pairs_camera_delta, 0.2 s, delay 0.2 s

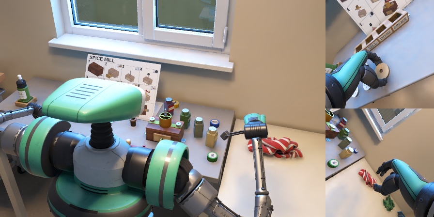R 344 97 1296, 32 55 78, -1 -82 58, 33, tips 15 23 124, 24 71 125, 6 71 125, -10 40 66, -21 39 60. L -517 113 1692, 1 83 56, -31 54 -78, 51, tips 15 -14 124, 24 -79 125, 7 -80 125, -10 -40 58, -21 -40 53. Base. Camera 1064, 0 -83 -57

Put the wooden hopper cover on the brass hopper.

R: position x=+0 y=+0 z=+0 grip=+1 thumb thumb_x=+0 thumb_y=+0 thumb_z=+0 index index_x=+0 index_y=+1 index_z=+0 middle middle_x=+0 middle_y=+0 middle_z=+0 ring ring_x=+0 ring_y=+0 ring_z=+0 little little_x=+0 little_y=+0 little_z=+0 | L: position x=+6 y=-15 z=-11 rotation rx=+0.0 ry=+0.4 rz=+0.3 grip=-15 thumb thumb_x=+1 thumb_y=-14 thumb_z=-2 index index_x=+0 index_y=+8 index_z=+0 middle middle_x=+0 middle_y=+8 middle_z=-1 ring ring_x=+0 ring_y=-2 ring_z=-2 little little_x=+0 little_y=-2 little_z=-2 | base forward=+0 left=+0 turn_left=+0.0
